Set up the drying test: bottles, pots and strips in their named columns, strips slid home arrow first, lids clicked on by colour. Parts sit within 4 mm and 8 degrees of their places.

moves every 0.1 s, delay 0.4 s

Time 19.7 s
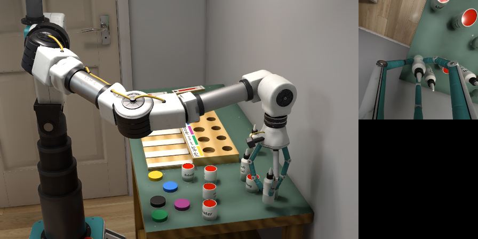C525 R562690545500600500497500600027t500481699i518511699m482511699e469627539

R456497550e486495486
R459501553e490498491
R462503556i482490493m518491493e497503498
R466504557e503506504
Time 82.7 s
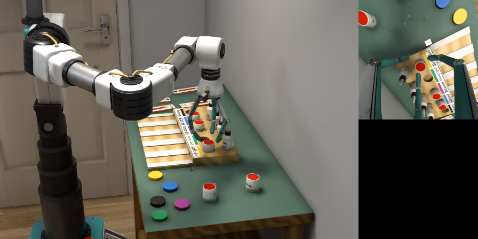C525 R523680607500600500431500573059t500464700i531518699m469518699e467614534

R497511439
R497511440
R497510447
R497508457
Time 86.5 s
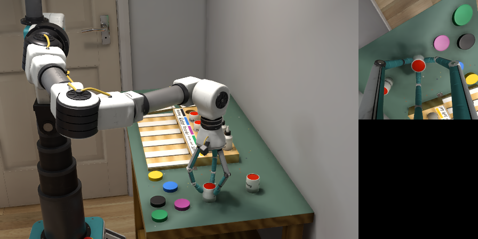C525 R521697556500600500431500573033t500477699i520512699m480512699e439615514

R498476562e531496519
R497480563
R497481563
R497482564
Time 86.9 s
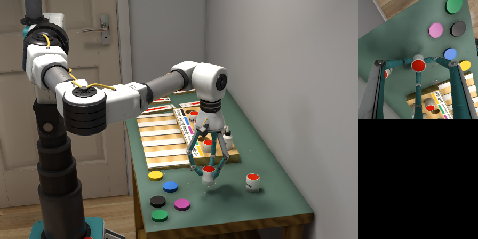C525 R521687569500600500431500573033t500477699i520512699m480512699e443614516

R497482564
R498482564e534495532
R498483564501500500500e534494536
R498487564e532495537
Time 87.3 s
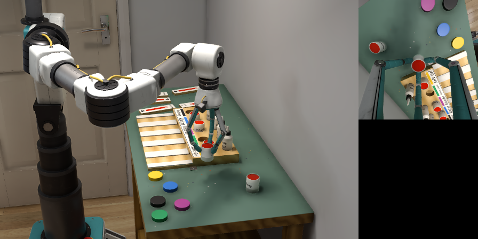C525 R520680591500600500431500573033t500477699i520512699m480512699e456613524

R497493563
R497508559
R497523551
R498534533
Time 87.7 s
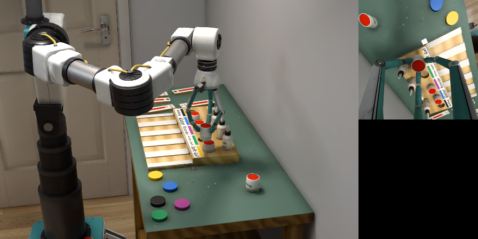C525 R520674614500600500431500573033t500477699i520512699m480512699e469612536

R499535515
R499524504
hold
R499501501
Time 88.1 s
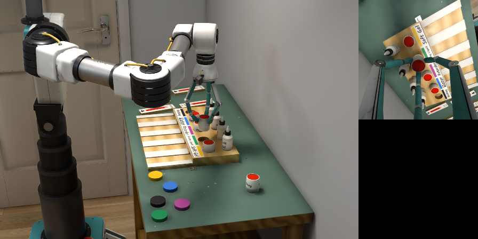C525 R520679634499600500431500573033t500477699i520512699m480512699e480613551

hold
hold
R499500501
R499502501
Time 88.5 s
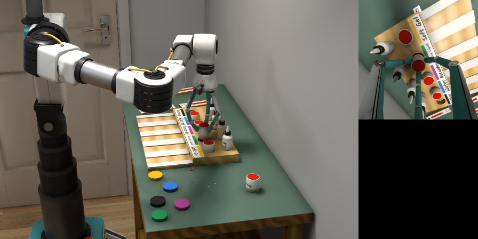C525 R520687636500600500431500573033t500477699i520512699m480512699e481618554

R499504500
R499505500
R499505500
R499506501
R499506501
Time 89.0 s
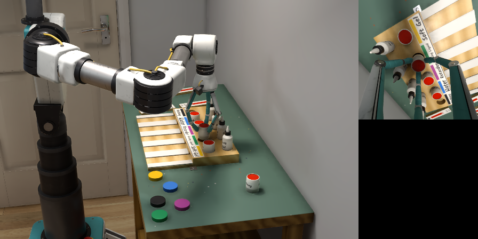C525 R520687636500600500431500573033t500477699i520512699m480512699e481619553

R498506501
R499505501i481490493m519489493
R499505501
R499505501
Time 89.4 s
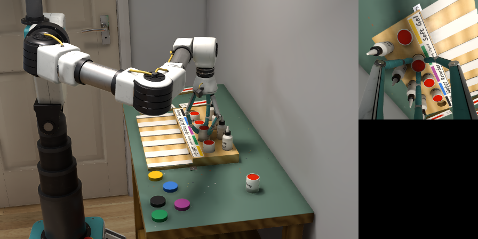C525 R520689636500600500431500573033t500477699i520512699m480512699e481620553

R499504501
hold
hold
R499499501t500512497i483490494m518490494
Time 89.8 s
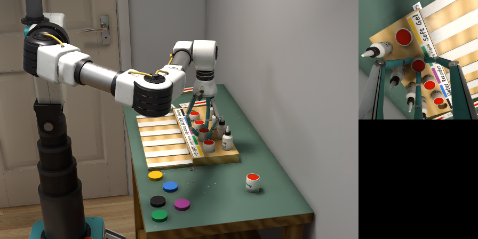C525 R520692636500600500431500573033t500477699i520513699m480512699e480621553

Rt500506499i492495498m508496498
R499498501t500499500i500501500m499500500
Ri501501500
Rt500498500i501501500m499501500
R499496501t500498500i502501500m499501500
R499487501t500496500i503501500m497502500e501491500
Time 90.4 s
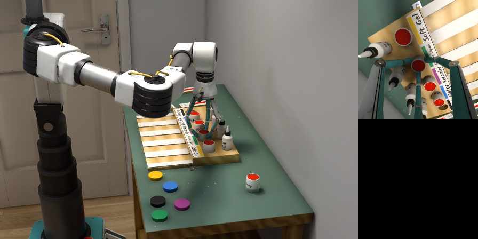C525 R520693636500600500431500573034t500477699i520513699m480512699e480622554

R499476498t500491500i508504500m491505500
R499467486t500491500i508503500
R498464472m494503500
R500471456
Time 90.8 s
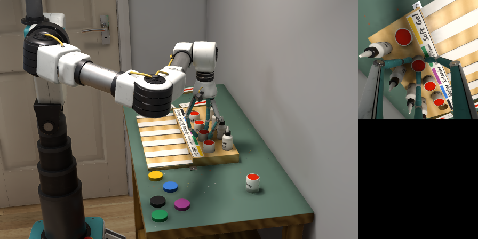C525 R520692636500600500431500573039t500474699i522515699m478514699e480622554

R503482447m499500500
R507494442499500500500
R511501441t500499501
R516505443e474498470
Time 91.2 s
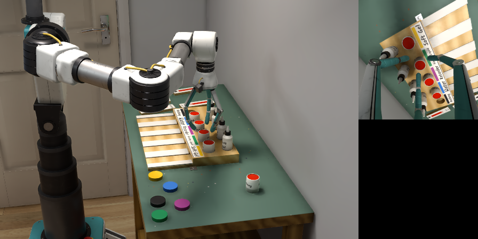C525 R520683632500600500431500573057t500465699i530518699m470518699e479616550

R520507445
R525508447
R529509450
R534509452
